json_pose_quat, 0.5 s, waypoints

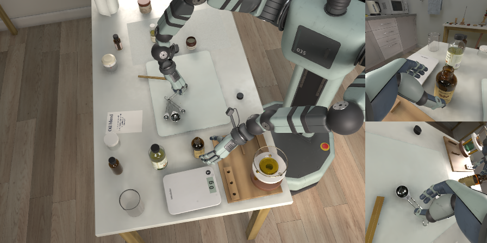R 385 -411 52, -2 -25 -97, 11 96 -25, 21, tips 12 23 105, 20 56 106, 6 56 105, -9 34 56. L 542 -135 84, 15 -71 -69, -98 -22 1, 72, tips 13 3 104, 18 -81 106, 4 -82 106, -10 -82 102. Base. Camera 977 201 1196, -36 -37 -86, -63 78 -7
{"right": {"position": [0.385, -0.411, 0.052], "rotation": [0.006, -0.054, -0.990, 0.128], "gripper": 0.021, "thumb": [0.012, 0.023, 0.105], "index": [0.020, 0.056, 0.106], "middle": [0.006, 0.056, 0.105], "ring": [-0.009, 0.034, 0.056]}, "left": {"position": [0.542, -0.135, 0.084], "rotation": [0.250, 0.717, -0.574, 0.308], "gripper": 0.072, "thumb": [0.013, 0.003, 0.104], "index": [0.018, -0.081, 0.106], "middle": [0.004, -0.082, 0.106], "ring": [-0.010, -0.082, 0.102]}, "base": [0.000, 0.000, 0.000]}

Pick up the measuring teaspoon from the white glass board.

{"right": {"position": [0.384, -0.411, 0.028], "rotation": [0.007, -0.058, -0.990, 0.127], "thumb": [0.012, 0.022, 0.105], "ring": [-0.008, 0.034, 0.056]}, "left": {"position": [0.551, -0.172, 0.048], "thumb": [0.013, 0.003, 0.105]}}
